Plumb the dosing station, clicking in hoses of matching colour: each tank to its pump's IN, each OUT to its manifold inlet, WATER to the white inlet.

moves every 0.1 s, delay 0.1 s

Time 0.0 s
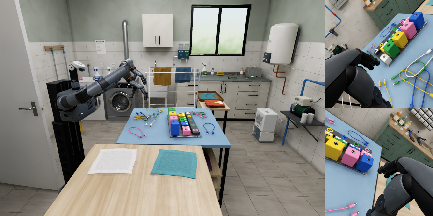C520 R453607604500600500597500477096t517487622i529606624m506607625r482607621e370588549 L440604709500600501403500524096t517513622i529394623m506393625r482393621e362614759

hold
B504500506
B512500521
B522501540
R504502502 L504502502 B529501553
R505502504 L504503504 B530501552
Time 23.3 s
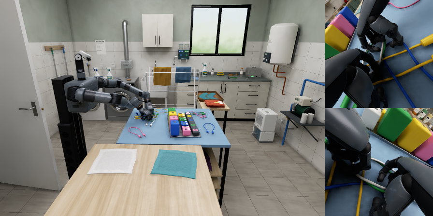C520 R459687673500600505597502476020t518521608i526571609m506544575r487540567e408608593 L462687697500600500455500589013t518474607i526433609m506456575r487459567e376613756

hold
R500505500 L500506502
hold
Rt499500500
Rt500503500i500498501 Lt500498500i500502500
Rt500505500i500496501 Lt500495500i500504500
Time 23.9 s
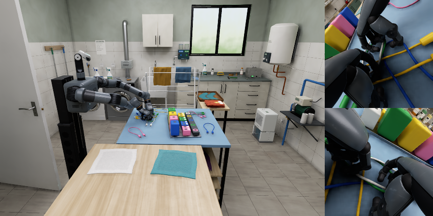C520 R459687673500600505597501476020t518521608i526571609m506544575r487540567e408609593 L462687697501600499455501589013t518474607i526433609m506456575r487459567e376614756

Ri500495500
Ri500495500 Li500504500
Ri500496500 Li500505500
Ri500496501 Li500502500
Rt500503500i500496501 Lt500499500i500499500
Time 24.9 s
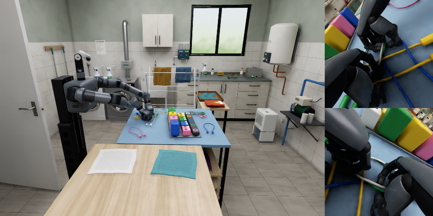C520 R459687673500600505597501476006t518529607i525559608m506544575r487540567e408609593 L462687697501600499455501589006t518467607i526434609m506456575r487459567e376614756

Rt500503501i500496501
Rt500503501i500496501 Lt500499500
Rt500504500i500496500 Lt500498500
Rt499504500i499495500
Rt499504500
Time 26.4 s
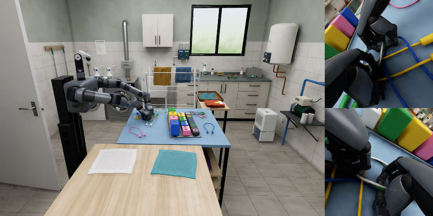C520 R459687673500600505597501476000t517535607i524550608m506544570r487541562e408609593 L462687697501600499455501589000t517461608i526434609m506456575r487459567e376614756

Rm500500497 Lt500498500
Rm500500497r500501498 Lt500497500
Rm500500497r500501498
Lt500497500
Rm500501498r500501499 Lt500497500
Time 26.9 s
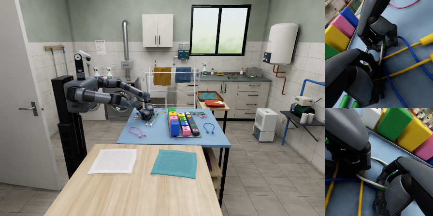C520 R459687673500600505597501476000t517535607i524550608m506544565r487541558e408609593 L462687697501600499455501589000t517458608i526434609m506456575r487459567e376614756

Lt500496500
Rr500501499 Lt501498498i500504499m500500499r500500499
Lt500498499i500502500m500500501r500501500
Lt500499500i500504500m500500501
Li500504501m500500501
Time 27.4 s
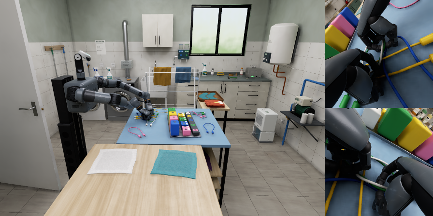C520 R459687673500600505597501476000t517535607i524550608m506545563r486543556e408609593 L462687697501600499455501589000t518454607i526435608m506456575r487460566e376614756

hold
Lt500497499i500503499m500500499r500499500
Lt501491495i499508496m500500497r500499498
Lt502486491i499513493r500500497
Lt503486491i499514493m500500497r500500497
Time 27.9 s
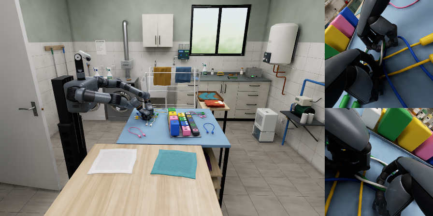C520 R459687673500600505597501476000t517535607i524550608m506545563r486543556e408609593 L462687697501600499455501589000t518453607i525437609m506456575r487460567e376614756

R500503500 L500503501t502488492m500500497r500500497
R501499500 L500498501m500500497r500500497
R501495500 L501492501m500500497r500500497
R500494500t502515493 L501486501m500500497r500500497
Ri499486491 L500482501m500500497r500500497
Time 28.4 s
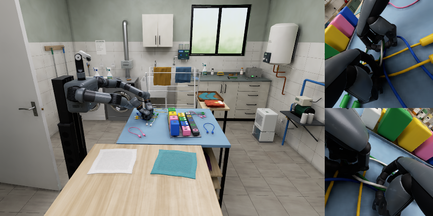C520 R459687673499600505597502476000t517535607i524551608m506545563r486543556e408609593 L462686698500600500455500589000t518451606i525438608m506456570r487460561e376613757

L500484501m500500497
L502487503500499500500m500500497r500499498
R501500499t502516492i499486490 L505484506500498500500m500500497
L506479509500498500500m500499498
L506477510500497500500r500499499e500486502
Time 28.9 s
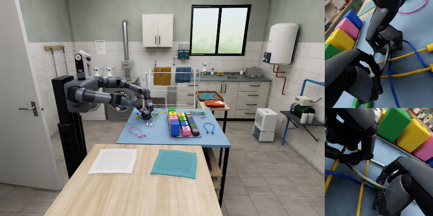C520 R459686673500600505597502476000t517535607i524550609m506545563r486543556e408608593 L463678699500600500453500588000t518451606i525438608m506456565r487459558e375609758

R499500500 L506476510500497500500m500499499
L507476510500497500500r500499499
L506476511500497501500
L506476511500497500500
L506477510500498500500
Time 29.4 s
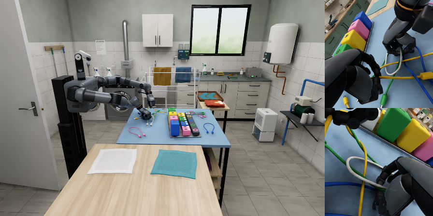C520 R459686673500600505597502476000t517536607i524550609m506545563r486543556e408608593 L466665705500600500448500586000t518451606i525438608m506455563r486458557e374603759

L505482508500498500500
L504487506
R500500500 L502493503500499500500
hold
hold
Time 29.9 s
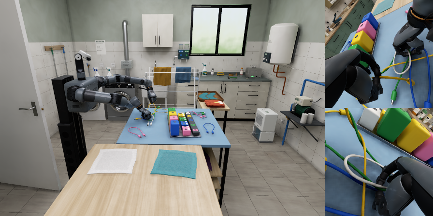C520 R459686673500600505597502476000t517536607i524550609m506545563r486543556e408608593 L469657709500600500446500584000t518451606i525438608m506455563r486458557e374600759

hold
hold
hold
L500500499
hold
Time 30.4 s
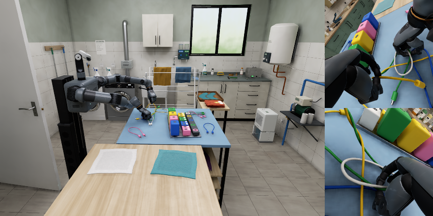C520 R459686673500600505597502476000t517536607i524550609m506545563r486543556e408608593 L469657709500600500445500584000t518451606i525438608m506455563r486458556e374600759

hold
hold
hold
hold
hold
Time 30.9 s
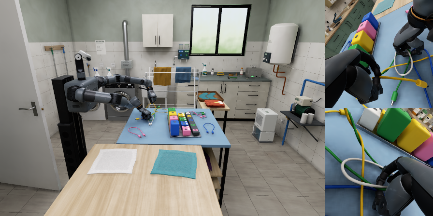C520 R459686673500600505597502476000t517536607i524550609m506545563r486543556e408608593 L469657709500600500445500584000t518451606i525438608m506455563r486458557e374600759

hold
hold
hold
hold
hold
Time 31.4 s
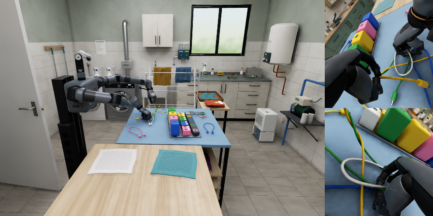C520 R459686673500600505597502476000t517536607i524550609m506545563r486543556e408608593 L469657709500600500445500584000t518451606i525438608m506455563r486458557e374600759

L501495501500499499500
L502490502
L504484505501498498500
L506480507501496497500
L506477507501496497500
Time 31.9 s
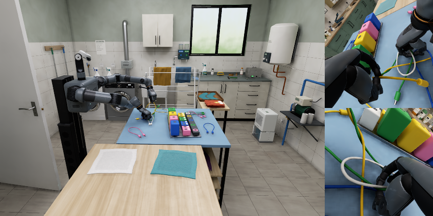C520 R459686673500600505597502476000t517536607i524550609m506545563r486543556e408608593 L470653710502600501444500583000t518451606i525438608m506455563r486458557e374599759

L507476508501496497500
L507475508502496497500
L507476508502496497500
L507476508501496497500
L507476508501496496500
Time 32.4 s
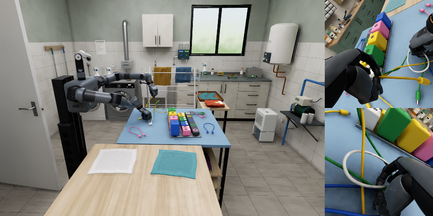C520 R459686673500600505597502476000t517536607i524550609m506545563r486543556e408608593 L474641714507600504438501579000t518451606i525438608m506455563r486458556e373595760

L507476508501496496500
L507477507501496497500
L505481506501497498500e501492499
L504487504501498498500
L502493502
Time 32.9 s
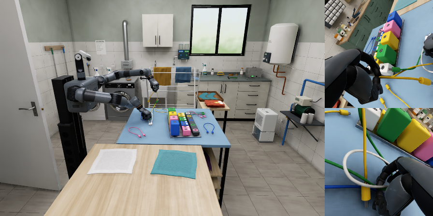C520 R459686673500600505597502476000t517536607i524550609m506545563r486543556e408608593 L478628719512599506433504574000t518451606i525438608m506455563r486458556e373591759

hold
hold
hold
hold
hold
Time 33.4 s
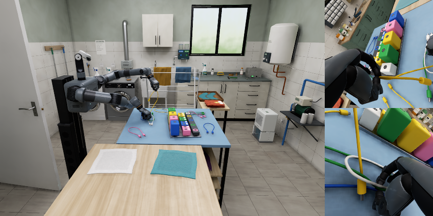C520 R459686673500600505597502476000t517536607i524550609m506545563r486543556e408608593 L479626720514599507432504573000t518451606i525438608m506455563r486458556e373590759

hold
hold
hold
hold
hold
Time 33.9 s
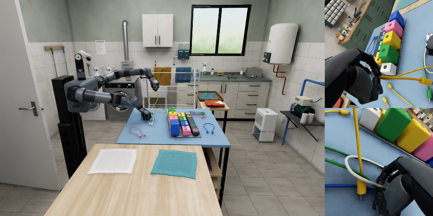C520 R459686673500600505597502476000t517536607i524550609m506545563r486543556e408608593 L479626720514599507432504573000t518451606i525438608m506455563r486458556e373590759

L500497500
L501493500500499499500
L502488500500499498500
L502483500501499498500
L503479500501498497500
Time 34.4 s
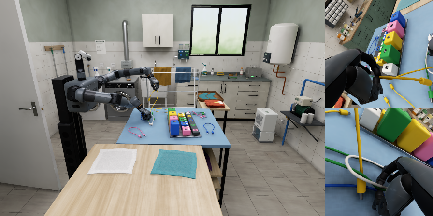C520 R459686673500600505597502476000t517536607i524550609m506545563r486543556e408608593 L479624720515599507432505573000t518451606i525438608m506455563r486458557e373590759

L504477499501498496500
L504475499501498496500
L503475500501497497500
L503475500501497496500
L504476500502498496500
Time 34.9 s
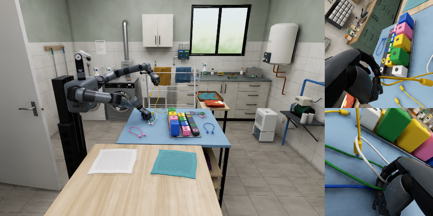C520 R459686673500600505597502476000t517536607i524550609m506545563r486543556e408608593 L482611720520597510429508570000t518451606i525438608m506455563r486458556e374588759

L504477500501498497500
L503480500501498497500
L502485500
L501490500500499498500
L501494500
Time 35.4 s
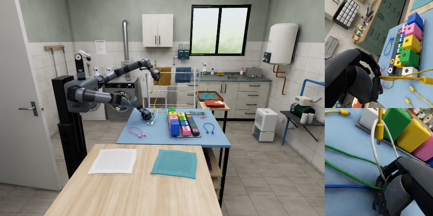C520 R459686673500600505597502476000t517536607i524550609m506545563r486543556e408608593 L484600720526596513427510568000t518451606i525438608m506455563r486458556e375586757

hold
hold
hold
hold
hold
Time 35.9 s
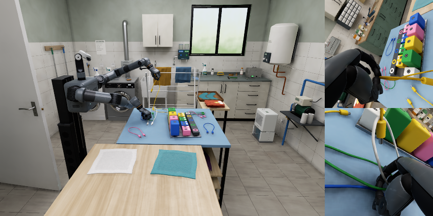C520 R459686673500600505597502476000t517536607i524550609m506545563r486543556e408608593 L484599720527596513427512567000t518451606i525438608m506455563r486458556e375586757

hold
hold
hold
hold
hold
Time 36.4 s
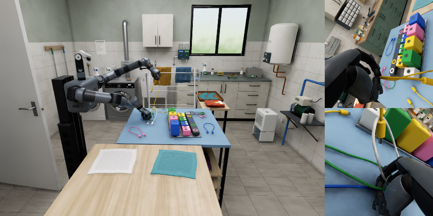C520 R459686673500600505597502476000t517536607i524550609m506545563r486543556e408608593 L484599720527596513427512567000t518451606i525438608m506455563r486458556e375586757

L499499497
L499499494
L499499490499498500500
L498499485499497500500
L498499479498497499500
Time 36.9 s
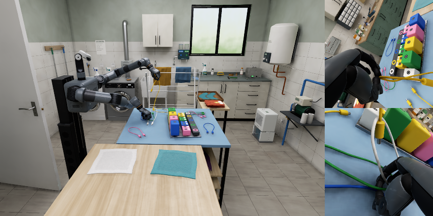C520 R459686673500600505597502476000t517536607i524550609m506545563r486543556e408608593 L484598718527596512426512566000t518451606i525438608m506455563r486458556e376586757

L497498474498496499500e503498498
L497498472498495499500e503498498
L497498471497495499500
L497499471497495499500
L497498471497495499500
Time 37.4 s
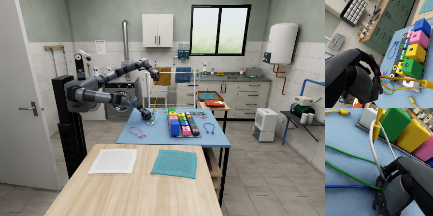C520 R459686673500600505597502476000t517536607i524550609m506545563r486543556e408608593 L483598706527596511422515561000t518451606i525438608m506455563r486458556e378586756

L497498470497495499500
L497498470497495499500
L497498471498496499500
L497498472498496499500
L497499476498496499500
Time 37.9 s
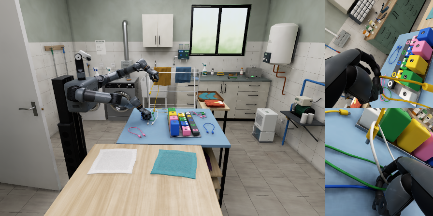C520 R459686673500600505597502476000t517536607i524550609m506545563r486543556e408608593 L481597688528596508417520552000t518451606i525438608m506455563r486458556e384587752

L498498480498497499500
L499499486498498500500
L499500491499498500500
L499500495
hold
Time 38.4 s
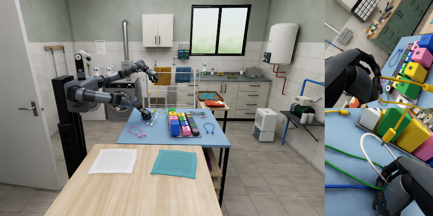C520 R459686673500600505597502476000t517536607i524550609m506545563r486543556e408608593 L481596678528596507414522546000t518451606i525438608m506455563r486458556e389589749

hold
hold
hold
hold
hold
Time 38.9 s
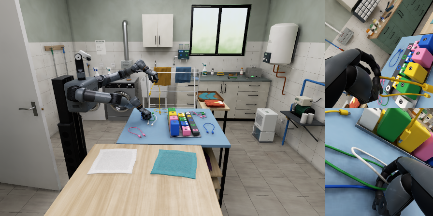C520 R459686673500600505597502476000t517536607i524550609m506545563r486543556e408608593 L480596677529596507414522546000t518451606i525438608m506455563r486458556e390589749

hold
hold
hold
hold
hold
